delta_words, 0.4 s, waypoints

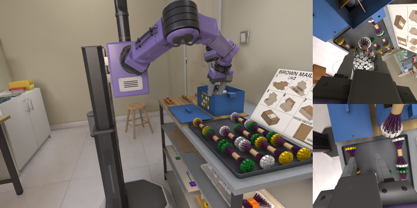R 268 214 851, -8 91 41, 98 0 19, 44. L 323 137 997, 8 89 -46, 82 -32 -47, 47. Base. Camera 407, -2 29 96, 100 7 0

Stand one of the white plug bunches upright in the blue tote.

R left 68 down 108 near 23 tipnear 24 tipright 5 L right 19 up 11 away 39 tipaway 25 tipleft 5 close 11 B500500500
